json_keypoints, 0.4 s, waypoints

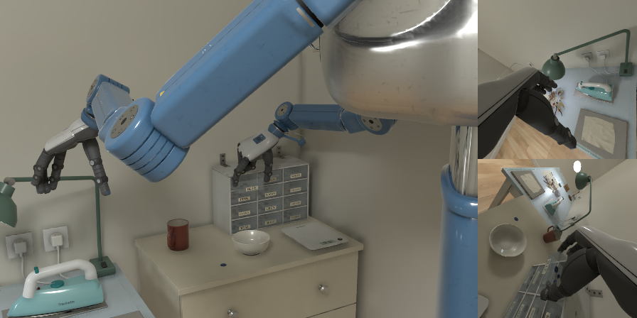R 566 -766 227, 25 -24 -94, 71 71 1, 77, tips 21 -3 177, 21 128 178, 9 62 91, -14 58 81, -31 58 74. L 830 -79 386, 0 0 -100, -100 0 0, 136, tips 21 15 175, 30 -148 177, 6 -149 178, -18 -150 173, -40 -147 146. Camera 6 1099 805, 30 -92 -25, -95 -30 -2
{"right": {"points": [535.5, -737.2, 340.1, 531.5, -799.9, 226.9, 599.7, -731.2, 227.9], "thumb": [21.4, -3.1, 177.3], "index": [21.3, 128.3, 177.8], "middle": [9.3, 61.8, 91.4], "ring": [-14.1, 58.2, 81.5], "little": [-31.4, 57.8, 74.1]}, "left": {"points": [830.5, -79.7, 506.1, 752.0, -79.5, 386.3, 908.3, -79.4, 385.9], "thumb": [21.3, 15.4, 175.3], "index": [29.9, -148.5, 177.0], "middle": [5.7, -149.0, 177.9], "ring": [-17.8, -149.9, 172.6], "little": [-39.9, -147.0, 145.9]}}

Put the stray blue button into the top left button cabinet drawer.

{"right": {"points": [526.9, -729.7, 371.7, 520.3, -794.7, 258.5, 593.5, -721.0, 259.6], "thumb": [21.3, -5.6, 176.2], "index": [21.3, 137.3, 177.9], "middle": [9.3, 61.5, 103.9], "ring": [-14.0, 57.2, 88.8], "little": [-30.4, 56.8, 79.1]}, "left": {"points": [829.9, -79.6, 506.9, 751.5, -79.4, 387.0, 907.8, -79.3, 386.8]}}
